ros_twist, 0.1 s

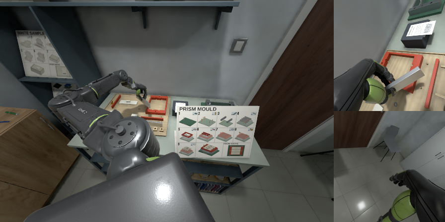R 329 -377 1211, 0 0 -100, 100 1 0, 96, tips 15 -12 123, 21 106 124, 4 106 125, -13 107 122, -28 104 102. L 156 730 957, 0 0 -100, -94 -35 0, 5, tips 15 -37 124, 24 -57 125, 6 -58 125, -10 -42 56, -22 -42 51. Base. Head 66 43. Camera 53 77 1433, 30 67 -68, 91 -41 0

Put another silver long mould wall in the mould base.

right_twist: {linear: {x: 0.000, y: 0.000, z: 0.000}, angular: {x: 0.00, y: 0.00, z: 0.00}}
right_gripper: {position: 0.096}
right_thumb: {thumb_x: 0.000, thumb_y: 0.000, thumb_z: 0.000}
right_index: {index_x: 0.000, index_y: 0.000, index_z: 0.000}
right_middle: {middle_x: 0.000, middle_y: 0.000, middle_z: 0.000}
right_ring: {ring_x: 0.000, ring_y: 0.000, ring_z: 0.000}
right_little: {little_x: 0.000, little_y: 0.000, little_z: 0.000}
left_twist: {linear: {x: 0.077, y: -0.067, z: 0.054}, angular: {x: 0.05, y: -0.01, z: -0.70}}
left_gripper: {position: 0.000}
left_thumb: {thumb_x: 0.000, thumb_y: 0.000, thumb_z: 0.000}
left_index: {index_x: 0.000, index_y: 0.000, index_z: 0.000}
left_middle: {middle_x: 0.000, middle_y: 0.000, middle_z: 0.000}
left_ring: {ring_x: 0.000, ring_y: 0.000, ring_z: 0.000}
left_little: {little_x: 0.000, little_y: 0.000, little_z: 0.000}
cmd_vel: {linear: {x: 0.000, y: 0.000}, angular: {z: 0.00}}
head: {pan: 0.00, tilt: 0.00}
